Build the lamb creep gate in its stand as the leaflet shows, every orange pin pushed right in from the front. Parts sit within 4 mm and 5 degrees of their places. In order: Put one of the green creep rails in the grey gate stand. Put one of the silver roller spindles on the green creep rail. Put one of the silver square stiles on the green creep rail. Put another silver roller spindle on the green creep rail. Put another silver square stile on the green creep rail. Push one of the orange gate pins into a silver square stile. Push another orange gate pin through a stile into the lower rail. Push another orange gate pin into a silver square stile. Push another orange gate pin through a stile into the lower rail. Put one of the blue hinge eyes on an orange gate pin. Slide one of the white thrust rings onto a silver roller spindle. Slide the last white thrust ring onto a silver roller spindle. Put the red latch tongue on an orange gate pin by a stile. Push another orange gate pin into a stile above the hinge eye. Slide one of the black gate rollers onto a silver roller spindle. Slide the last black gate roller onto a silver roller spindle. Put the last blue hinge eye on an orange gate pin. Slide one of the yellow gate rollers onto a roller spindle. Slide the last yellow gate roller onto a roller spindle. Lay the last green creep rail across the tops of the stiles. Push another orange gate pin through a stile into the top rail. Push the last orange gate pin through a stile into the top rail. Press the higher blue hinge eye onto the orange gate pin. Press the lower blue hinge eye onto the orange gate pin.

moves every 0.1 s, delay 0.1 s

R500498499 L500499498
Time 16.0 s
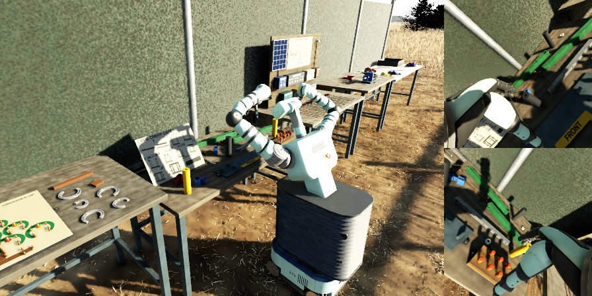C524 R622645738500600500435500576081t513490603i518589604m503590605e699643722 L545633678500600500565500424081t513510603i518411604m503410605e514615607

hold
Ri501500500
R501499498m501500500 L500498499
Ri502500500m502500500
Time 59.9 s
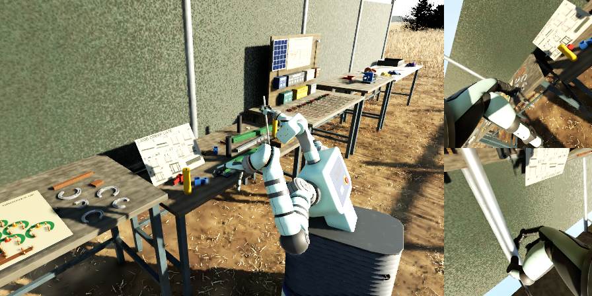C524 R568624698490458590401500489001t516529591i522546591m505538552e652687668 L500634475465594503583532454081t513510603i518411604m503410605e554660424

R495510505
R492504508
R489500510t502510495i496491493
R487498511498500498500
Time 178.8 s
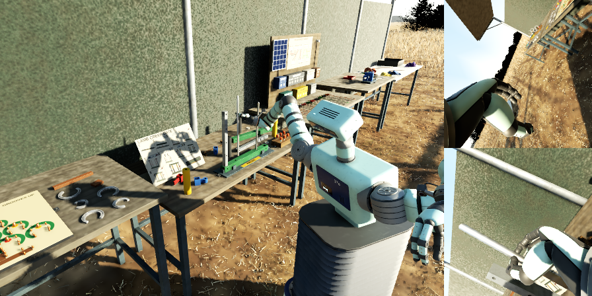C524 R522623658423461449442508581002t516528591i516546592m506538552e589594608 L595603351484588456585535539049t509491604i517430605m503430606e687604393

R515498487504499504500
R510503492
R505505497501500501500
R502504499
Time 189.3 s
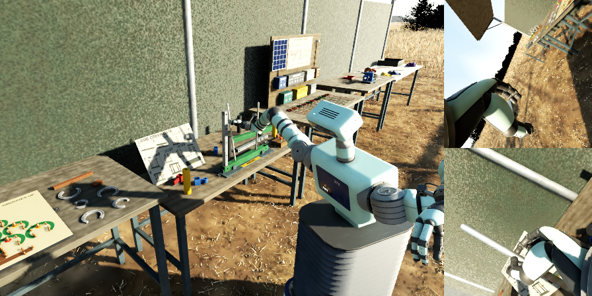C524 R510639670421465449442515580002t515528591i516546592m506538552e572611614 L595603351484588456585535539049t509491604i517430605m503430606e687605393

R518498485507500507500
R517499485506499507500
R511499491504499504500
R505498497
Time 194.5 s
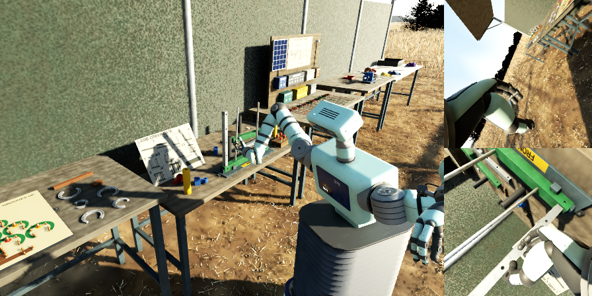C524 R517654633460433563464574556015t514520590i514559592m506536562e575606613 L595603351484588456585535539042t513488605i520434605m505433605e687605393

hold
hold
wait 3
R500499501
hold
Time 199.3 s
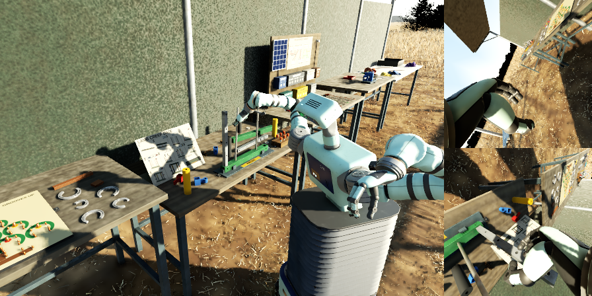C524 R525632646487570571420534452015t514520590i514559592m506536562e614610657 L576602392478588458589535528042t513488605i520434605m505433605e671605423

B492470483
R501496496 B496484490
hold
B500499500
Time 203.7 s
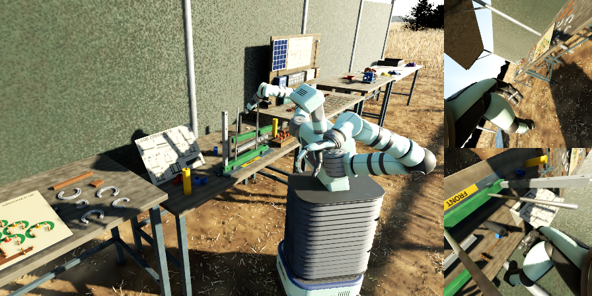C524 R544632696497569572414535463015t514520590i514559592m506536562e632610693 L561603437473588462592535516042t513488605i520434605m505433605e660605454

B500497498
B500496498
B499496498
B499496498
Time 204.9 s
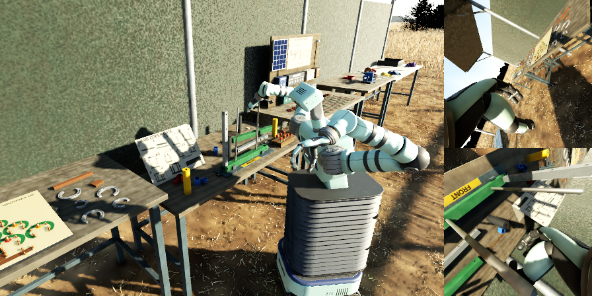C524 R548631704499569572413535465015t514520590i514559592m506536562e636610699 L559603445472588462592535514042t513488605i520434606m505433605e659605460

B499495497
B499495497
B498495497
B498495497
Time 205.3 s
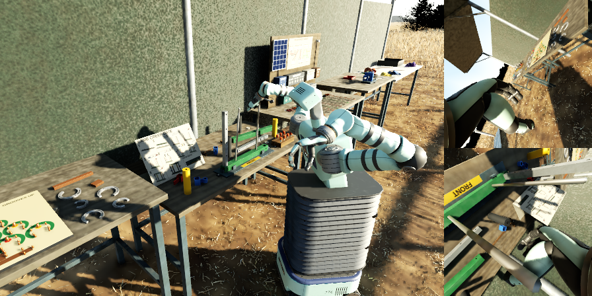C524 R549632707499569572413535466015t514520590i514559592m506536562e638610702 L558603448472588463593535513042t513488605i520434605m505433605e658605462

B499495498
B499495498
B499495497
B499495497
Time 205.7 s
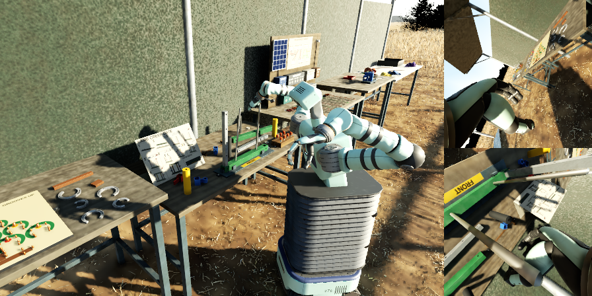C524 R551632710500569572412535466015t514520590i514559592m506536562e639610704 L557603451472588463593535513042t513488605i520434605m505433605e657605464

B499495498
B499496498
B499496497
B499496497
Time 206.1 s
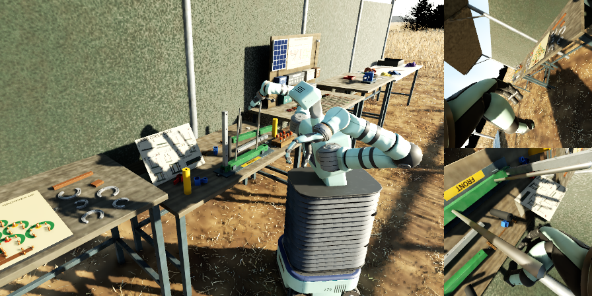C524 R552632713500569572412535467015t514520590i514559592m506536562e640610706 L557603454471588463593535512042t513488605i520434605m505433605e657605466

B499496498
B499496499
B499497499
B499497498
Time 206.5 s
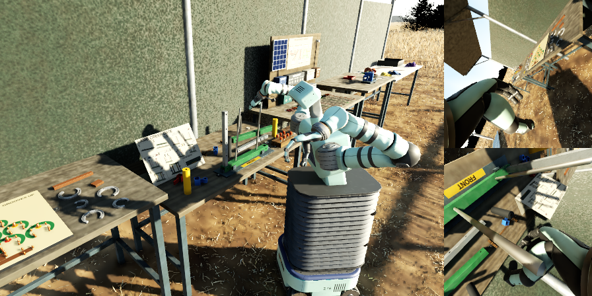C524 R553632715501569572412535468015t514520590i514559592m506536562e641610708 L556603456471588463593535511042t513488605i520434605m505433605e657605468

hold
B499498499
B499498499
B500498499
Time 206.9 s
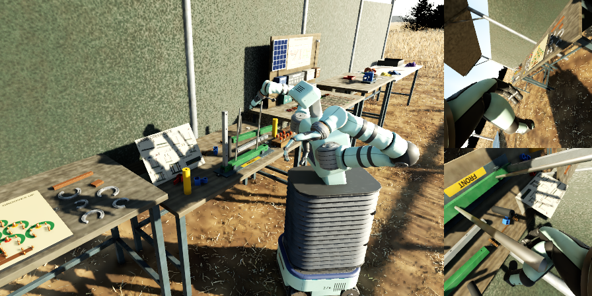C524 R554632717501569572412535468015t514520590i514559592m506536562e642610709 L556603457471588463593535511042t513488605i520434605m505433605e656605469

hold
B500499499
hold
hold
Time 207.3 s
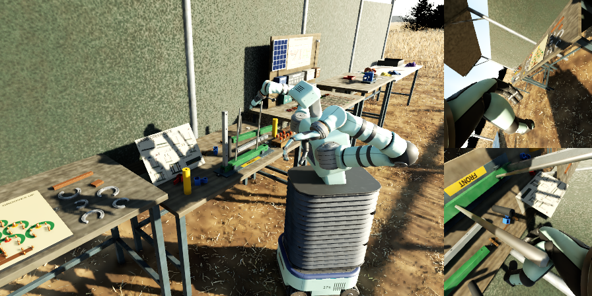C524 R555632718501569572412535468015t514520590i514559592m506536562e642610709 L556603458471588463593535511042t513488605i520434605m505433605e656605469

B499498499
B498493497
B497488494
B496483490
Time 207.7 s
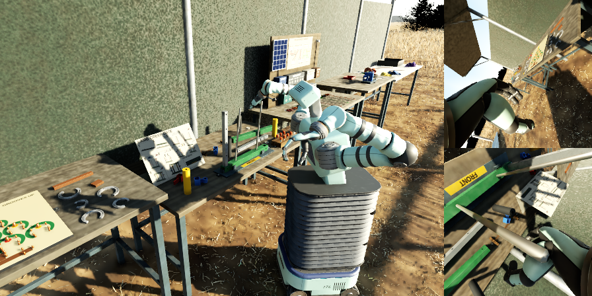C524 R556631719502569572412535469015t514520590i514559592m506536562e644610712 L556603460471588464593535510042t513488605i520434606m505433605e656605472

B494477487
B492471485
B491467482
B490462479
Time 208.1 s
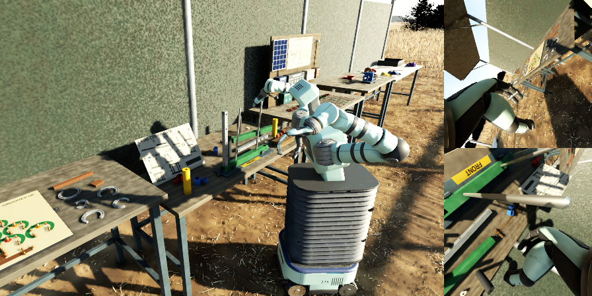C524 R565631735505569572410535473015t514520590i514559592m506536562e653610724 L553603475469588465593535506042t513488605i520434605m505433605e653605484

B489457477
B487453475
B486450472
B485446470
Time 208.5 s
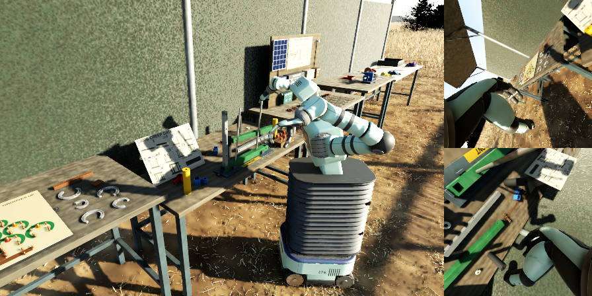C524 R581632760510569571409535479015t514520590i514559592m506536562e670610744 L550603503467588467594535499042t513488605i520434605m505433605e651605504

B484442468
B483439467
B482437466
B481435464
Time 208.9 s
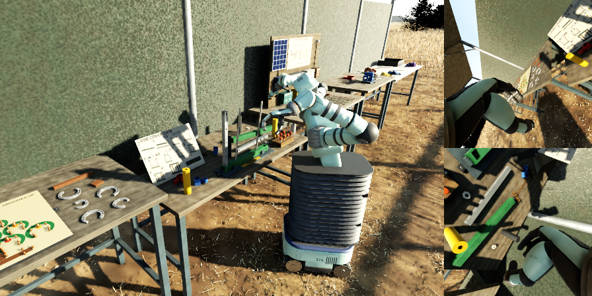C524 R606632792517569570407535489015t514520590i514559592m506536562e693610768 L549603539463588471593535490042t513488605i520434605m505433605e650605531

B481433463
B481432463
B480431463
B480431462
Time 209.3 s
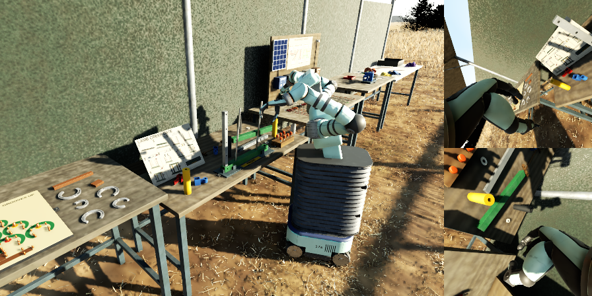C524 R639632826525569568406535499015t514520590i514559592m506536562e722610792 L553603581460588475591535479042t513488605i520434605m505433605e652605562

B480431462
B480432462
B481433463
B481434464
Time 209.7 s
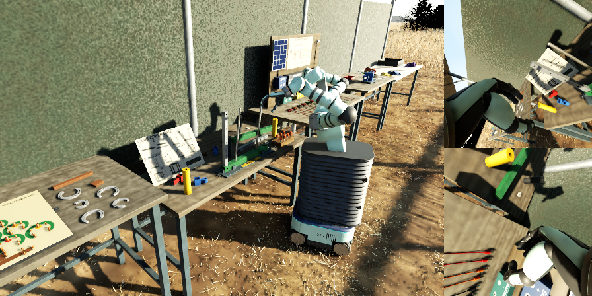C524 R676632856533569564407535511015t514520590i514559592m506536562e755610812 L562603623458588480588535468042t513488605i520434605m505433605e658605592

B482436465
B483438466
B483441468
B484444470
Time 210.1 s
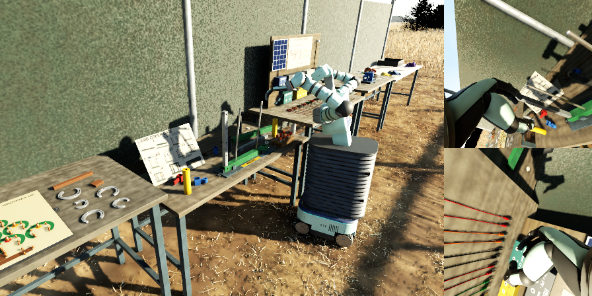C524 R713632880540569560408535521015t514520590i514559592m506536562e786610827 L575603661456588485584535459042t513488605i520434605m505433605e666605619

B486448471
B487452473
B487456476
B489460479
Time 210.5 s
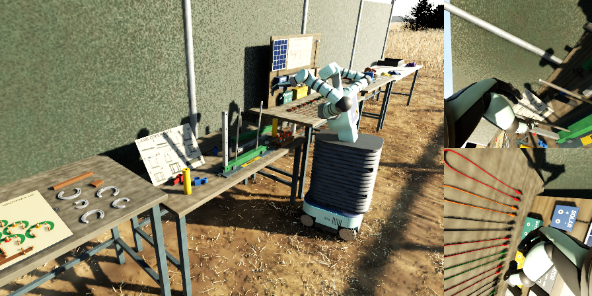C524 R744632896545569556411535528015t514520590i514559592m506536562e811610836 L588603690454588489580535452042t513488605i520434605m505433605e674605639

B491464481
B492470483
B493475486
B495480489
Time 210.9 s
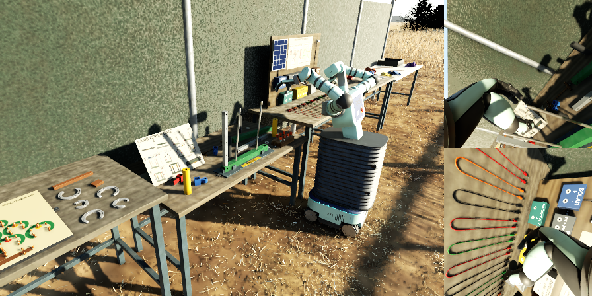C524 R766632905548570554412535534015t514520590i514559592m506536562e828610841 L598603708454588491577535447042t513488605i520434605m505433605e681605651

B496486492
B498492495
B499496498
hold
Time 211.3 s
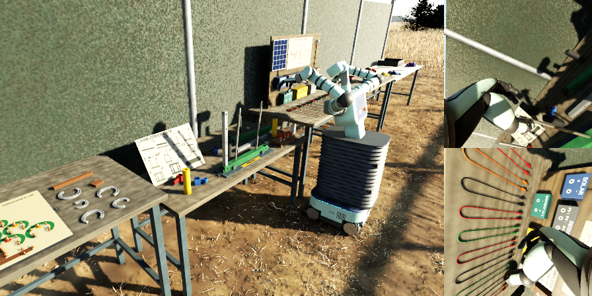C524 R774632908549569553413535535015t514520590i514559592m506536562e833610843 L601603714454588492576535446042t513488605i520434605m505433605e683605655

hold
hold
hold
hold
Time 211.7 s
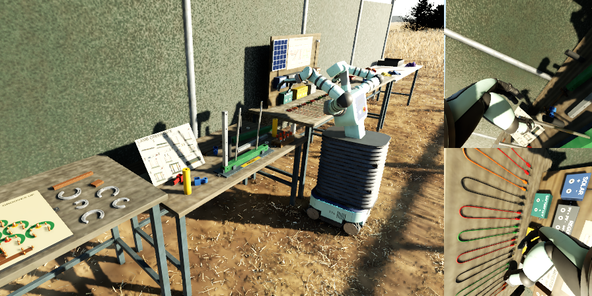C524 R774632907549569553413535536015t514520590i514559592m506536562e833610843 L601603714454588492576535446042t513488605i520434606m505433605e683605655

L496507505498500497500e488500502
L490517511496501494500e479497505
L483528517495501491500e472493509
L480536521494501488500e465493513
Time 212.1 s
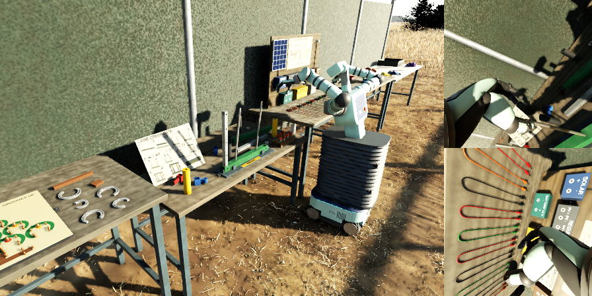C524 R774632907549569553413535536015t514520590i514559592m506536562e833610843 L598609718459591489578528444042t513488605i520434605m505433605e675603657

L479540522494502487500
L479541521494502488500
L480542520495501489500
L481542519496501490500
